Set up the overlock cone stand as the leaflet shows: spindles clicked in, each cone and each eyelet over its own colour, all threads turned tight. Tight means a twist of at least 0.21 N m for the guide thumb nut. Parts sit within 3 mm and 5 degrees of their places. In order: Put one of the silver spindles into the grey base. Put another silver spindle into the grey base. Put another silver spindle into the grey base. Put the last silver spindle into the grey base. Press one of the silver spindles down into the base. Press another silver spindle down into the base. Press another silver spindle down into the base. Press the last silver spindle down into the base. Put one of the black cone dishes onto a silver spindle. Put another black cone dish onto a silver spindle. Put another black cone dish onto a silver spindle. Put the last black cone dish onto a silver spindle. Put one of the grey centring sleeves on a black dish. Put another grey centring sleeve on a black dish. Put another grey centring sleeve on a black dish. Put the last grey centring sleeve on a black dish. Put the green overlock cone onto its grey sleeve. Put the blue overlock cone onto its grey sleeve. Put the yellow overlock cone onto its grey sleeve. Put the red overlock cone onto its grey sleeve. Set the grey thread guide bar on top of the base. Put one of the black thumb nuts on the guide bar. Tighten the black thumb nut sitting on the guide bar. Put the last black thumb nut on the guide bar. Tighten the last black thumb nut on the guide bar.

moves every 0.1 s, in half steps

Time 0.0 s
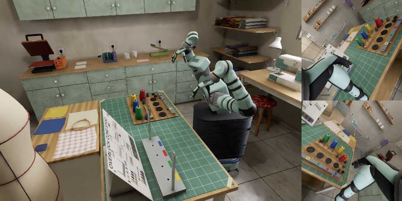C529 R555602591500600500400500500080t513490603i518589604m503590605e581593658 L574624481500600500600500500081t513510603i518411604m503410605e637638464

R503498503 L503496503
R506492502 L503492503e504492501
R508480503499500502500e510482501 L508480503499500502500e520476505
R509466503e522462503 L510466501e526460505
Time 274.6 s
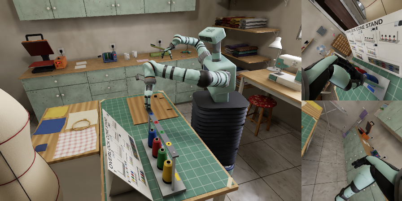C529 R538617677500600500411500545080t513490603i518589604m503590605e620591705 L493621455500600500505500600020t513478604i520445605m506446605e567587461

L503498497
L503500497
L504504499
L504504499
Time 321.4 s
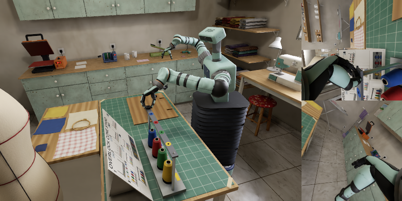C529 R538617677500600500411500545080t513490603i518589604m503590605e620591705 L494623455496576436600500494020t521475603i520442606m505444606e584596448

Lt499502501i501499500m500498500
Lt499503501i500498500m500498500
Lt499505500i500496499m500496499
L502500499t499504500i500496500
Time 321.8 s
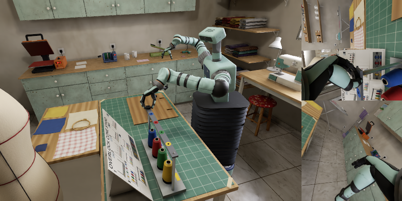C529 R538617677500600500411500545080t513490603i518589604m503590605e620591705 L494623455496576435600500493027t520480603i520440605m505440606e584596448

Li501496500
Lt499499500
L502496501499498502500t498499500i500499500m500499500
L500496500502484501500t496501501i499501500
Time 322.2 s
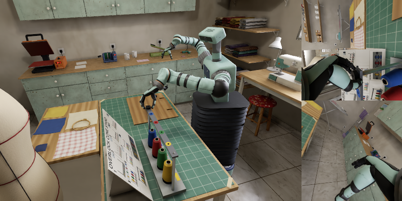C529 R538617677500600500411500545080t513490603i518589604m503590605e620591705 L494623455497576435600500495030t519480603i521437606m505438605e584596448

L500498500502468501500t495502501
L498498501500462500500t496502501
L496496501498462499500t497501501
L496496499498462499500t498501500
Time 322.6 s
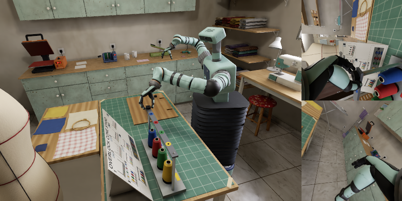C529 R537617677500600501411500545080t513490603i518589604m503590605e620591705 L493624455515577438597500524032t514483605i520438606m505438605e576597452

L498498499500462500500
L500496500499462502500
L499496498499462502500
L499498498500462500500
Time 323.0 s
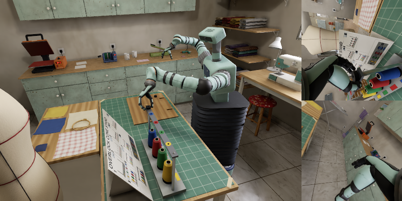C529 R538617677500600501411500545080t513490603i518589604m503590605e620591705 L493624455530577444588500548033t513483604i520438606m505438605e567597458

L499498498500464500500
L501496498498478499500
L502496501
hold
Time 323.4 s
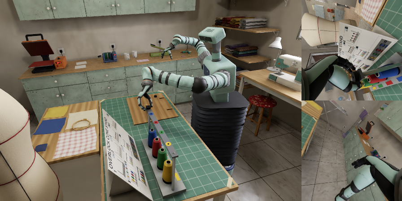C529 R537617677500600500411500545080t513490603i518589604m503590605e620591705 L493624455540576449578500562033t513483604i520438606m505438605e562597462

Lt500498500i500504500m500503500
Lt500496500i500506500m500505500
Lt500496500i500506500m500505500
Lt500496500i500506500m500505500
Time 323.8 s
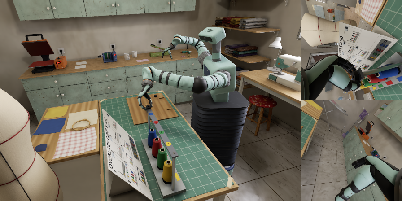C529 R538617677500600500411500545080t513490603i518589604m503590605e620591705 L493624455540576449578500562025t513481604i520444606m505443605e562597462

Lt499500500i500502500m500501500
Lt500492498i499504498m500503498
Lt502481495i499509497m500507497
Lt503472490i498514495m500512495
L502496499500502500500t503473490
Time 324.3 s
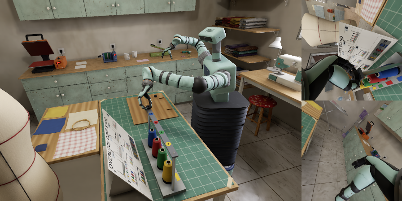C529 R538617677500600500411500545080t513490603i518589604m503590605e620591705 L493624455540576449579500562020t513478604i520446605m506446604e562597462

L504498501500516500500t503472489i498516495m499512495
L504498501500532500500
L506498502502538501500t502474490
L506498502502538501500t501476491i497515495m500509496
